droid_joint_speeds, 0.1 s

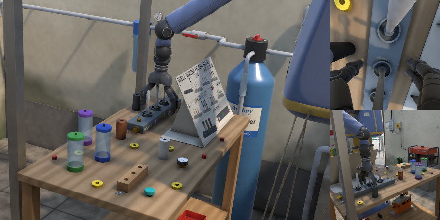R joints 89 46 -126 82 -53 3 -58, 794 -455 43, 0 0 -100, -99 -11 0, 115, tips 0 -70 177, 15 68 178, -15 68 178. Torso joints 884. Base. Camera -21 1427 798, 36 -87 -35, -91 -41 8

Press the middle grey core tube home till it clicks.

[0.00, 0.00, 0.00, 0.00, 0.00, 0.00, 0.00, 0.24, 0.000, 0.000, 0.000, 0.000, 0.000, 0.000, 0.000, 0.000, 0.000, 0.000, 0.000, 0.000, 0.00]
